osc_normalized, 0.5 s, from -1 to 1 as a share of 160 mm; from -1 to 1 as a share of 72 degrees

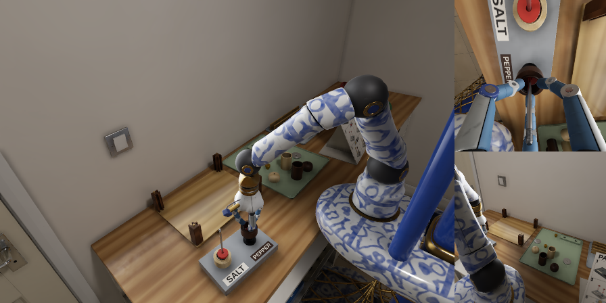R 334 348 121, 0 1 -100, 81 -59 0, 25, tips 0 -20 147, 19 11 147, -18 10 147. Base. Camera -47 794 812, 59 -58 -56, -72 -69 -6

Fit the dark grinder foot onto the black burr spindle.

[0.001, -0.003, -0.051, 0.000, 0.000, 0.000, 0.85, 0.000, 0.000, 0.000, 0.000, 0.000, 0.000, 0.000, 0.000, 0.000, 0.000, 0.000, 0.000]
